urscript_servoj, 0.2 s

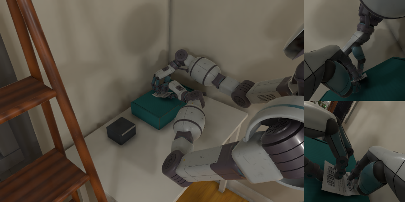R joints 66 22 -11 59 71 -79 -66, 888 -250 111, 12 23 -96, 42 87 26, 0, tips 20 52 151, 32 65 155, 6 63 154. L joints 63 3 -68 84 -34 -63 80, 806 -246 124, 67 -12 -74, -74 3 -67, 15, tips 22 -40 153, 29 -76 155, 6 -76 154. Torso joints 497. Base. Camera 7 775 999, 55 -60 -58, -74 -67 -1
servoj([1.1455, 0.3760, -0.1915, 1.0324, 1.2334, -1.3821, -1.1447]) # right
rq_move(255) # right
set_thumb([0.020, 0.052, 0.151]) # right
set_index([0.032, 0.065, 0.155]) # right
set_middle([0.006, 0.063, 0.154]) # right
servoj([1.0940, 0.0521, -1.1847, 1.4607, -0.5977, -1.0984, 1.3975]) # left
rq_move(222) # left
set_thumb([0.022, -0.040, 0.153]) # left
set_index([0.029, -0.076, 0.155]) # left
set_middle([0.006, -0.076, 0.154]) # left
set_torso([0.497])
set_base([0.000, 0.000, 0.0000])

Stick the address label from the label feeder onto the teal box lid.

servoj([1.1451, 0.3747, -0.1917, 1.0274, 1.2330, -1.3801, -1.1484]) # right
set_thumb([0.022, 0.068, 0.144]) # right
set_index([0.031, 0.052, 0.150]) # right
set_middle([0.007, 0.057, 0.151]) # right
servoj([1.0979, 0.0522, -1.1748, 1.4641, -0.5613, -1.0975, 1.3791]) # left
rq_move(220) # left
set_thumb([0.022, -0.039, 0.153]) # left
set_base([0.000, 0.000, -0.0002])
